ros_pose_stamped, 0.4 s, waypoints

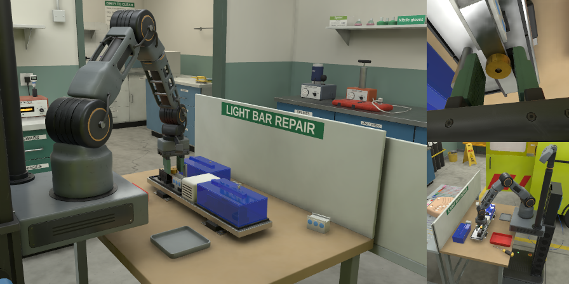R 438 223 94, 0 0 -100, -99 16 0, 34. Base. Camera -241 -951 513, 57 79 -23, 81 -58 2
pose: {position: {x: 0.4377, y: 0.2229, z: 0.0936}, orientation: {x: -0.650, y: 0.760, z: -0.001, w: 0.001}}
gripper: {position: 0.0344}
base: {forward: 0.0000, left: 0.0000, turn_left: 0.000}

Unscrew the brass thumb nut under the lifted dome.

pose: {position: {x: 0.4371, y: 0.2234, z: 0.0938}, orientation: {x: -0.526, y: 0.851, z: -0.001, w: 0.000}}
gripper: {position: 0.0193}
base: {forward: 0.0007, left: 0.0000, turn_left: -0.001}
